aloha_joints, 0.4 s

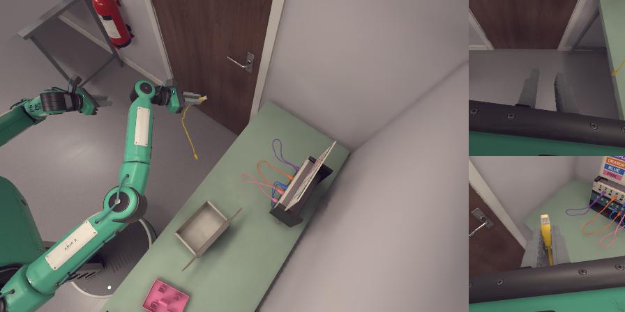R joints 94 -7 -90 52 -145 79 81, 851 73 520, 83 -25 -50, -29 -96 -1, 12. L joints 31 43 -17 135 29 -106 -135, 552 321 427, 70 13 -71, 18 -98 -1, 23. Torso joints 839. Base. Camera 628 -456 1396, 23 28 -93, 83 -55 4
[0.532, 0.744, -0.292, 2.352, 0.499, -1.855, -2.350, 0.21, 1.649, -0.120, -1.568, 0.903, -2.534, 1.374, 1.415, 0.11, 0.839, 0.000, 0.000, 0.000]

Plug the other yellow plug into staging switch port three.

[0.532, 0.745, -0.291, 2.352, 0.499, -1.854, -2.350, 0.21, 1.646, -0.128, -1.567, 0.884, -2.534, 1.363, 1.408, 0.00, 0.839, 0.000, 0.000, 0.000]
